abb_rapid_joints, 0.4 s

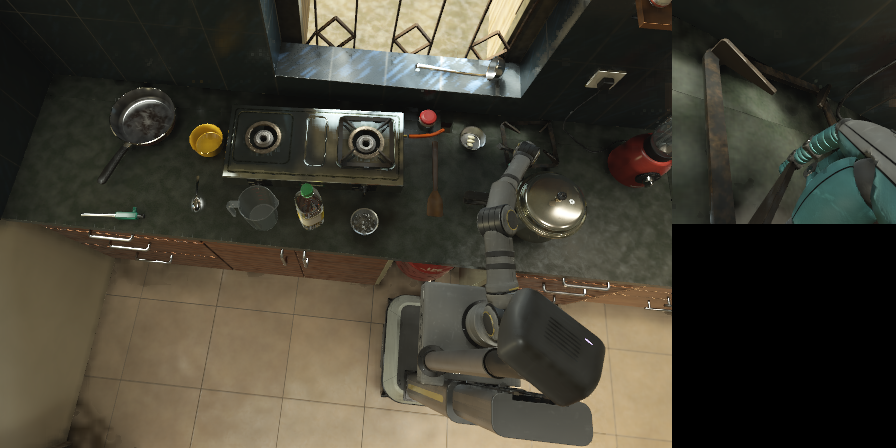R joints -15 76 -53 57 47 33 14, 675 -139 33, -1 0 -100, 78 -62 -1, 43, tips 12 -1 105, 13 72 106, 5 37 54. Torso joints 550. Base. Camera -80 447 1402, 30 3 -95, 11 -99 1
MoveAbsJ [-15.2,75.7,-52.7,57.1,46.9,33.3,13.7], vmax, fine, tool0;
g_MoveTo 43.2;
Set_thumb [12.4,-1.4,104.9];
Set_index [13.2,72.2,105.9];
Set_middle [5.1,36.6,54.1];
Set_torso [549.8];
Set_base [0.0,0.0,0.0];

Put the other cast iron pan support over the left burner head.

MoveAbsJ [-24.0,68.5,-56.9,64.9,44.3,36.0,16.7], vmax, fine, tool0;
g_MoveTo 28.7;
Set_thumb [15.4,39.6,99.9];
Set_index [15.4,40.0,100.2];
Set_middle [5.1,37.6,53.4];
Set_base [0.0,-0.2,0.0];
